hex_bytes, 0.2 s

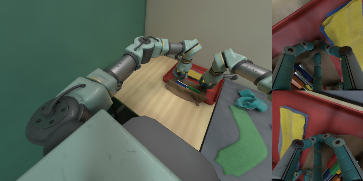R 458 443 409, 30 93 22, -74 37 -56, 0, tips 0 -5 147, 8 2 147, -8 5 148. L 328 461 523, 16 97 19, 62 -25 74, 20, tips 0 17 146, 16 -9 146, -17 -9 146. Base. Camera 482, 0 77 64, 100 0 0

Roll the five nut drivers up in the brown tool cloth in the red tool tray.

800800800800800800F198008008008008008008008008007F57F3802800800800EA08007D88007E28117FF81C8117FF800800800
